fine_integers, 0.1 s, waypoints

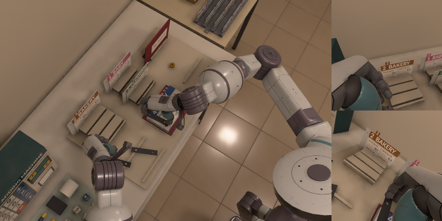R 710 18 102, -1 1 -100, 97 23 0, 83, tips 21 6 153, 30 108 155, 6 111 154. L 740 261 208, -1 -46 -89, -98 -15 9, 16, tips 21 -40 153, 30 -76 154, 6 -76 154. Base. Camera 413 494 1386, 20 -37 -91, -76 -64 9
71013,1829,10166,-19407,-24581,-24,8344,2101,572,15295,2978,10773,15451,553,11141,15427,74002,26123,20805,20913,-17610,4217,1561,2136,-4009,15337,2951,-7640,15436,613,-7582,15407,0,0,0

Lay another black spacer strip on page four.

70673,1460,9812,-20110,-24051,67,6868,2195,1782,15296,2960,9916,15446,552,10760,15420,74020,26172,20806,20953,-17599,4128,1595,2053,-3953,15343,2949,-7606,15435,616,-7584,15403,16,25,6
